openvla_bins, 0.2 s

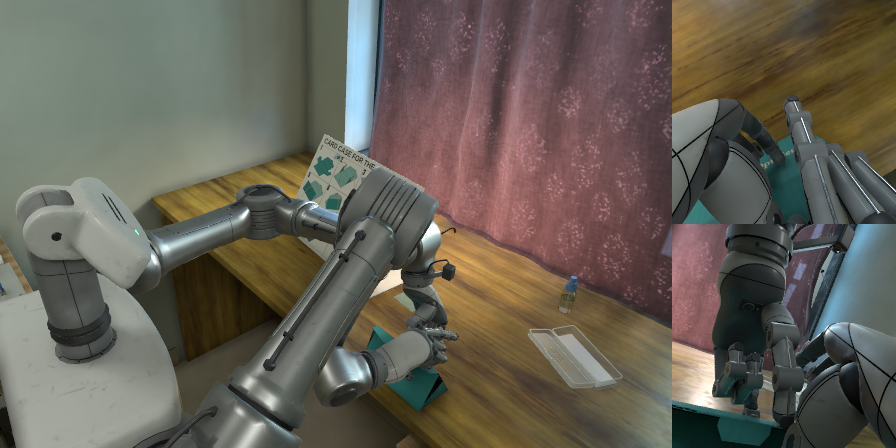R 179 254 1009, 52 39 76, 74 -65 -18, 67, tips 10 -4 134, 17 112 134, 7 47 80, -11 44 71. L 159 258 1018, -34 93 -15, -62 -34 -71, 36, tips 13 -14 130, 16 -85 132, 7 -47 75, -11 -44 66. Base. Camera 1565, 2 -86 -51

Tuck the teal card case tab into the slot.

128 128 128 128 128 128 171 128 128 128 128 128 128 128 128 128 128 128 128 128 130 129 131 130 124 51 128 126 127 128 131 128 128 128 128 128 128 127 128 128 128
